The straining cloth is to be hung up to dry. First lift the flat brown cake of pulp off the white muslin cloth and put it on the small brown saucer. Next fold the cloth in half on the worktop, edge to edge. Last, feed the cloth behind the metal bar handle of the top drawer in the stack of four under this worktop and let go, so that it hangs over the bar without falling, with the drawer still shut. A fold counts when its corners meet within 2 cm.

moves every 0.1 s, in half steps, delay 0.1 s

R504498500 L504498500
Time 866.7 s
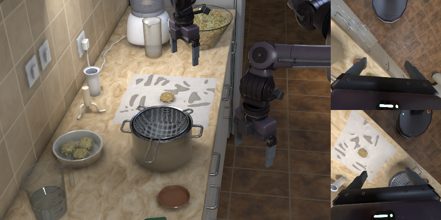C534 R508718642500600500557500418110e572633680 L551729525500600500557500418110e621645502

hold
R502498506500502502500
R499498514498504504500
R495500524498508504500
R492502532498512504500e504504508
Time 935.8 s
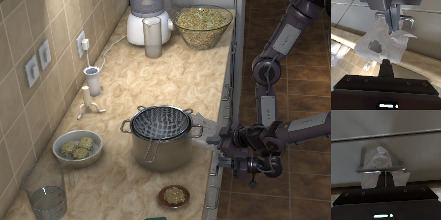C534 R529807612401499517483500401002e576721625 L526781608431547555457534416000e620703529

hold
R500498500 L504502500
hold
hold
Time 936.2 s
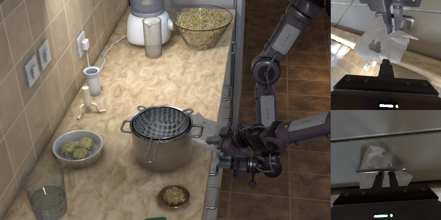C534 R528807612401499517483500401020e575721625 L526781608431547555457534416000e620703529

hold
hold
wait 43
R506498500500500500503
R528498497500500496500
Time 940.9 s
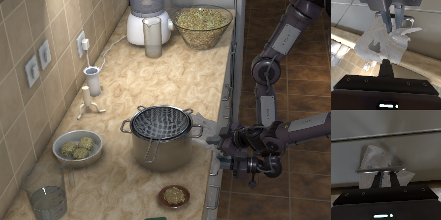C534 R528807612401499517483500401020e576721625 L526781608431547555457534416000e620703529

R552500495499500490519
R564512497497500482500
R562530499495500474523
R544544502494500470500
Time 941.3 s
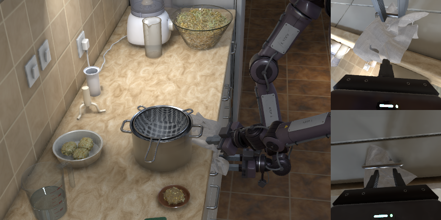C534 R538809611402507517483500401039e574720626 L526781608431547555457534416000e620703529

R524550505495500472500
R510532503497500482500
R504510500
hold
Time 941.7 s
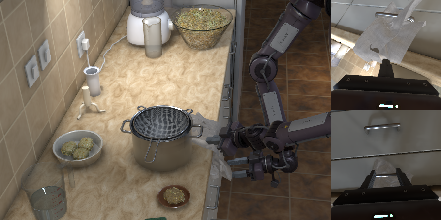C534 R544818612405526516483500401060e574720628 L526781608431547555457534416000e620703529

hold
hold
R485504511500500500506
R469510522500500500508
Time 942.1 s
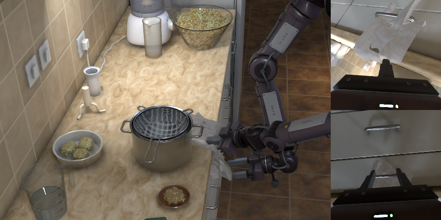C534 R544818612405527516483500401060e574720628 L526781608431547555457534416000e620703529

R465510522
R469506516e505504510
R470502510e505504512
R470500508
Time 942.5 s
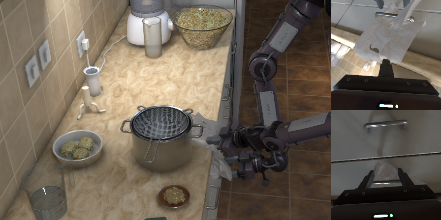C534 R536820616405527517483500401068e574720630 L526781608431547555457534416000e620703529

R470500508
R474500505
R486500503
R498498500
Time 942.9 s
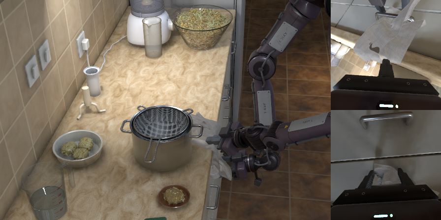C534 R529821617405527517483500401068e574720632 L526781608431547555457534416000e620703529

hold
R502498500500500502490
R502498500500500500490
R502498500500500500490
hold
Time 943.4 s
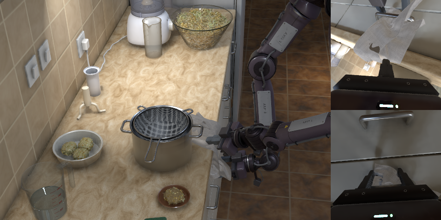C534 R529821617405527516483500401068e574720632 L526781608431547555457534416000e620703529

hold
R502498500500500500490
R502498500500500500490
R502498500500500500490
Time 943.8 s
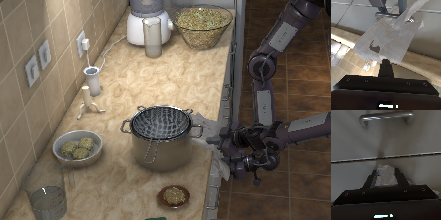C534 R529821617405527516483500401047e574720632 L526781608431547555457534416000e620703529

R502498500500500500490
R502498500500500500490
hold
hold
hold
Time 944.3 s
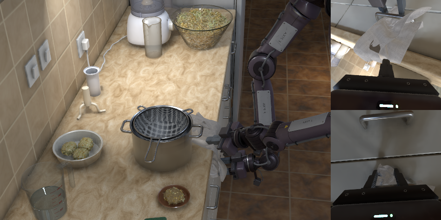C534 R529821617405527516483500401048e573720632 L526781608431547555457534416000e620703529

R502498500500500500490
R502498500500500500490
R502498498500500500490
R502498498500500502490
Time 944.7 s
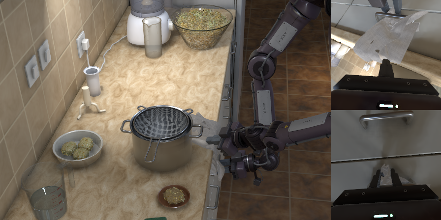C534 R529821618405527516483500401027e573720632 L526781608431547555457534416000e620703529

R502498500500500502490
R502498502500500500491
R500498500500500500494
hold
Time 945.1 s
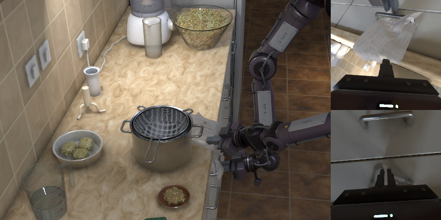C534 R529821617405527516483500401008e574720632 L526781608431547555457534416000e620703529

hold
hold
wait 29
L510476491
R502502500 L519450479500500498500
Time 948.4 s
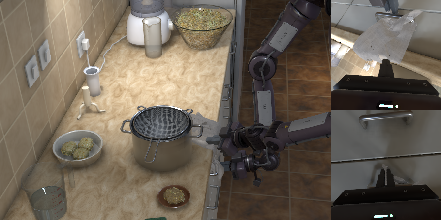C534 R529821617405527516483500401004e574720632 L526780608431547555457534416000e620703529

R512518493500500496500 L526434459500496496500e498458416
R525536489499500490500 L535434442500494492500e503450410
R539546488497500482500e542522500 L541436434497492488500
R546550490495500478500 L542440432497492488500
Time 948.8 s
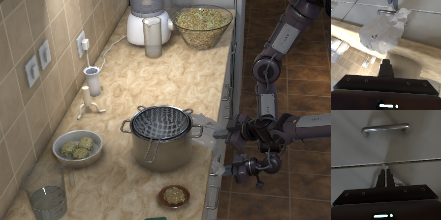C534 R532826616407531516483501401004e578722631 L532767597431551552462535415000e620695512

R546552490495500474500 L543442432497492488500
R545552488494500470500 L540444430497490486500e530454430
R547550488494500470500 L534448426497488484500e529448438
R550550489494500470500 L530450420497488484500e531448444
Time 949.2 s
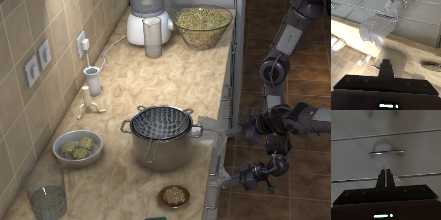C534 R542838613415550515483500402004e584725632 L541754582433559546472537411000e627684494

R546542490495500474500 L526452417495488482500e533446448
R538534490497498478500 L522454417495486480500
R526520495497498486500 L518462429497488482500
L513472445497492488500
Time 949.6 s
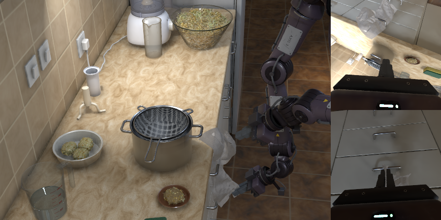C534 R551847611425565513483500401004e586726633 L546744564438569537485537408000e634673482

L507484472498496492500
L504494492
R500498500
hold
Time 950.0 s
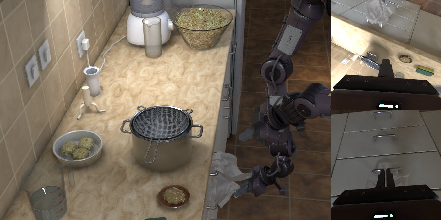C534 R551848611426566512483500401004e586726633 L547741558440572535490536407000e637669479

hold
L502500500
hold
hold
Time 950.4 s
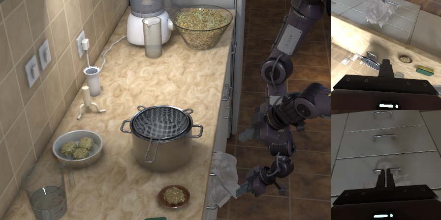C534 R551847611426566512483500401004e586726633 L547741558440572535490536407000e637669479

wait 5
R502498500500500500526
hold
hold
hold
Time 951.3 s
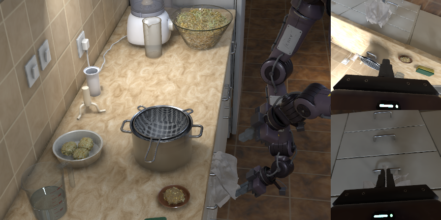C534 R551847611426566512483500401004e586726633 L547741558440572535490536407000e637669479

hold
hold
hold
hold
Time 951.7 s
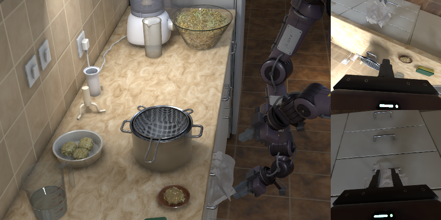C534 R551847611426566512483500401030e586726633 L547741558440572535490536407000e637669479

R502498500500500500503
R518496497
R540492494500500500507
R564482493
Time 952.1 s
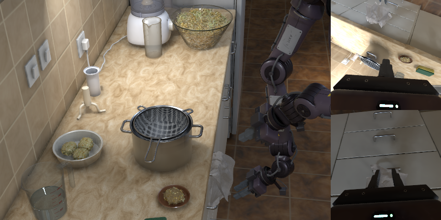C534 R553847611426566512483500401033e586726633 L547741558440572535490536407000e637669479

R580468490
R578450492500500502500
R564434497
R544438504
